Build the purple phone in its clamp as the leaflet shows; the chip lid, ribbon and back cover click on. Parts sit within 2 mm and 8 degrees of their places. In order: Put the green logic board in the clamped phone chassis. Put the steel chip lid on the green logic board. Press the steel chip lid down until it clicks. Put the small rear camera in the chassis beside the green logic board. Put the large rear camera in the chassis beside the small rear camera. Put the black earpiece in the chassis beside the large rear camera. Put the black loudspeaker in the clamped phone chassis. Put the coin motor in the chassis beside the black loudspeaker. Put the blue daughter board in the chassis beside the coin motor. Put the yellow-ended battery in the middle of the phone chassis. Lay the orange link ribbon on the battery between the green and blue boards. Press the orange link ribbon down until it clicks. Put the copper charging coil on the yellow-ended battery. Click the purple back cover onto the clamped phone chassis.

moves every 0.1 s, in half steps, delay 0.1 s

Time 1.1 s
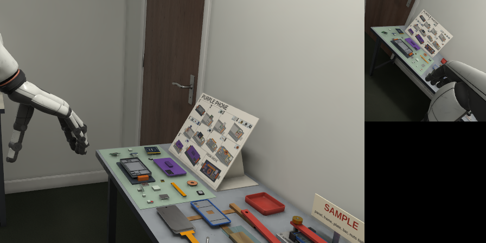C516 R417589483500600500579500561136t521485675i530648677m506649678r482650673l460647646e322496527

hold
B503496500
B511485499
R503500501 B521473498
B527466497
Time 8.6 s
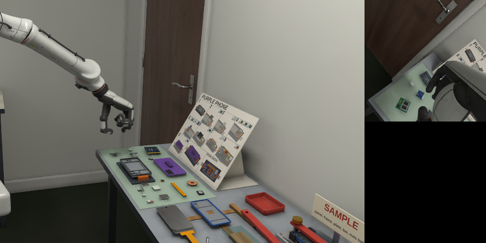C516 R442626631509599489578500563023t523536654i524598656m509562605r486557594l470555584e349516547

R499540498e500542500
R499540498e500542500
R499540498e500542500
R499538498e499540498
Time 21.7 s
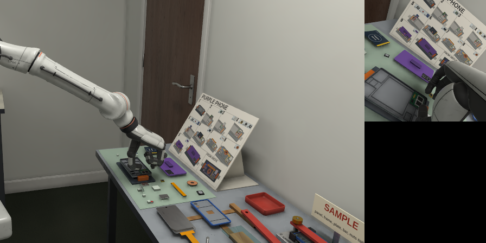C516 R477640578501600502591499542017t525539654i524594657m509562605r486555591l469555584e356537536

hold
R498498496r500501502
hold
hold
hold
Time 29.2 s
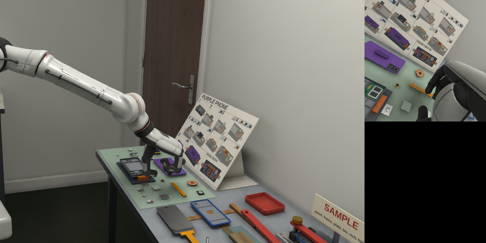C516 R493634553501600505594498533019t524538654i524594656m509562605r486557594l470556584e365539532

R504504474501502502500
R504504474
R505504476500502500500
R506504478500502500500
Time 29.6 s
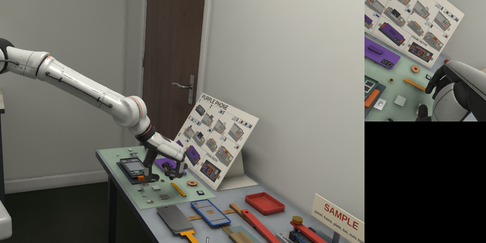C516 R494636547500600505595499531017t524540655i524594656m509562605r486557594l470556584e367540530

R505504481500502500500
R503504481500502500500
R502506484501502502500
R501504487
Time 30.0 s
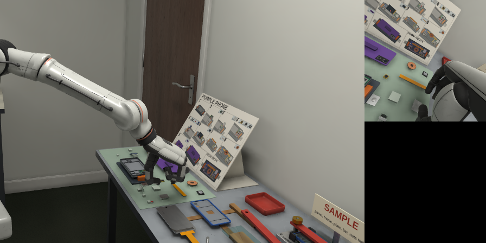C516 R495637542499600506595499530017t524540655i524594656m509562605r486557594l470556584e368540529

R501504487500502500500
R501502487
R500504491
R499504494
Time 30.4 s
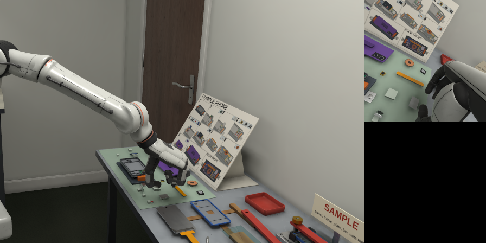C516 R496638539499600506596499529017t524540655i524594656m509562605r486557594l470556584e369541528

R500502496
R500502496
R499510498
R497518499
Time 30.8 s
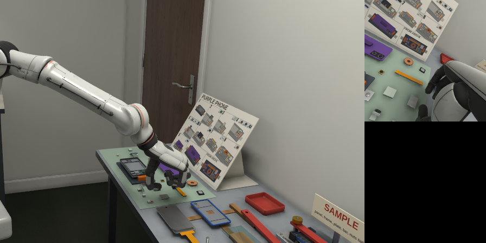C516 R496639538499600506596499529017t524540655i524594656m509562605r486557594l470556584e370541528

R498522501
R498520501
R498512501
R497502499
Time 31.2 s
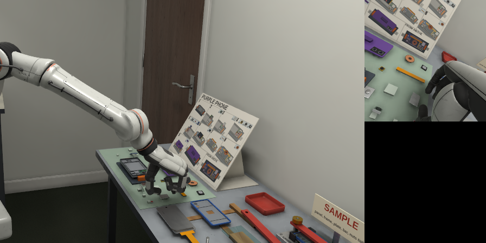C516 R496644538499600506596500529017t524540655i524594656m509562605r486557594l470556584e372542528

hold
hold
hold
R496506515500502500500
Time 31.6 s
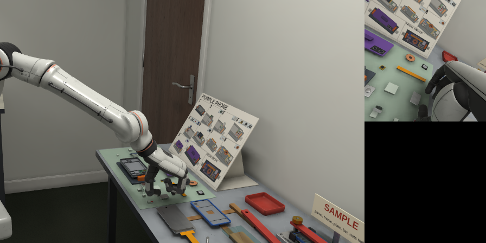C516 R496644538499600506596499529017t524540655i524594656m509562605r486557594l470556584e372542528

R491512528500504500500
R491518524
R494516511
R498510505
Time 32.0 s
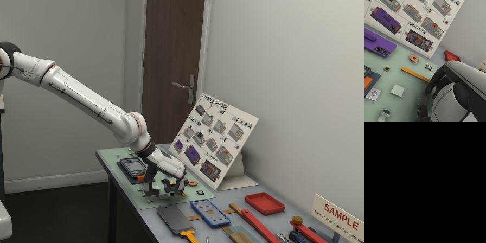C516 R495647542499600506596499527017t524540655i524594656m509562605r486557594l470556584e371542529

hold
hold
R497498499
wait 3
Rt500504500i501495500
hold
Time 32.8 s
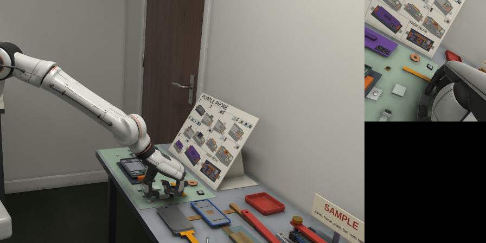C516 R495648543499600506596499527017t524540655i524594656m509562605r486557594l470556584e372542529

Ri500495500
Rt500502500i500495500
Rt500502500i500495500
Rt500499499i500499499
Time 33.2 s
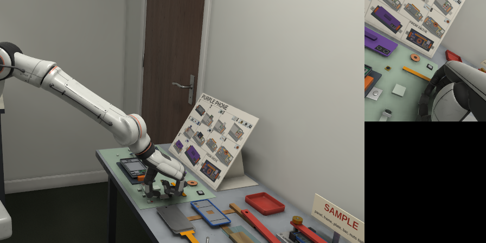C516 R495648543499600506596499527011t524543655i525589657m509562605r486557594l470556584e372542529

Rt500502498i500497498m500500497r500500497l500500498
Rm500499495r500500496l501500496
Rt501504499i501496499r500500496
R498496501m500500495r500500496l501501496
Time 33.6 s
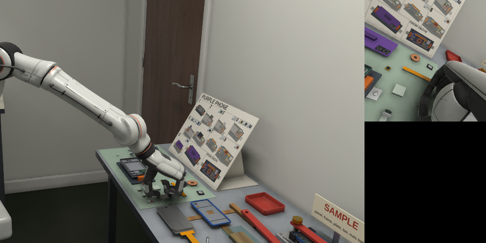C516 R495648543499600506596500527011t524542654i525588656m509562602r486557591l470556582e372542529

Rm500500495r499500496l500501496
R500494500m500500496r499500496
R500492500m500500496r500501496l500501497
R498490501
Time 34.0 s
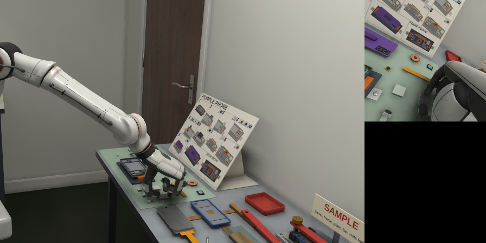C516 R495648543499600506596499527011t525542655i525588657m509561596r486557586l470557577e372542529

R498488501m500501497r500502498l500501498
R497484499
R499482498m500502498r499502498l500501499
R499482498
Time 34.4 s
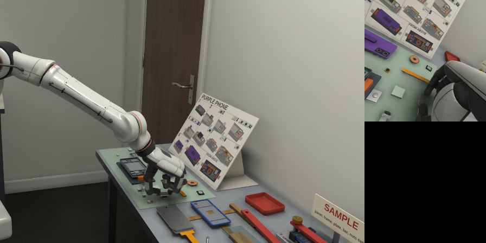C516 R495646543499600506596499527011t525542655i525588657m509562592r486559583l469558575e371542529

R498486501
R498492501
hold
hold
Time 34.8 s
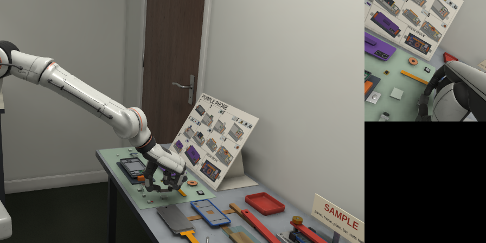C516 R495643543499600506596499527012t525542655i525588657m509564591r486560582l469559574e370541529

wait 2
R491490515500498500500
R481482532500496500500
R469478555500494500500
R463480571502492499500
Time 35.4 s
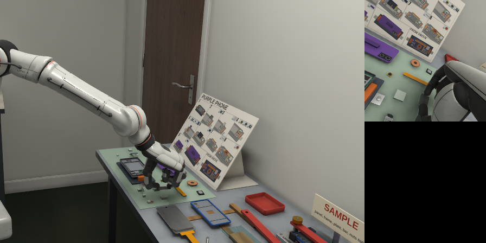C516 R494642545499600506596500528012t525542655i525588657m509564591r486560582l469559574e368540530

R458482584502490499500
R454486588501488502500
R456494583501490502500
R460500574503492501500
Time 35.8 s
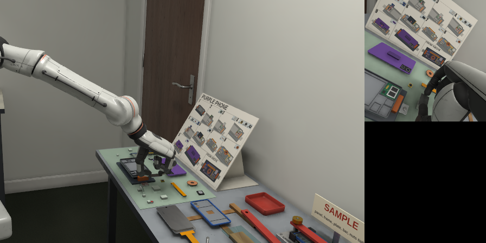C516 R485638563499600506594499535012t525542655i525588657m509564591r486560582l469559574e361538533

R469508559503492501500
R476514545503494501500
R484516529
R491516515
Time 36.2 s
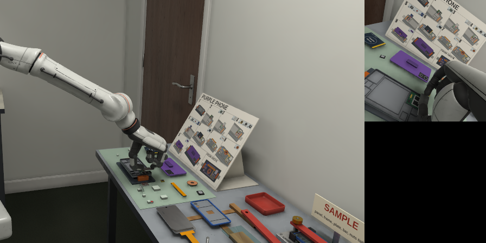C516 R478640577498600507591499540012t525542655i525588657m509564591r486560582l469559574e358537536

R496510506500498500500
hold
hold
hold
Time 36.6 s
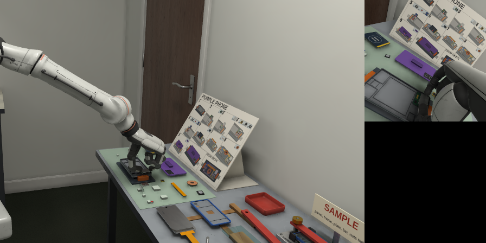C516 R477642579498600507591499541012t525542655i525588657m509564591r486560582l469559574e358537536

hold
Rt500502499i500498499
Rt500499500i500499500
Ri500501500
Rt500498500i500502500
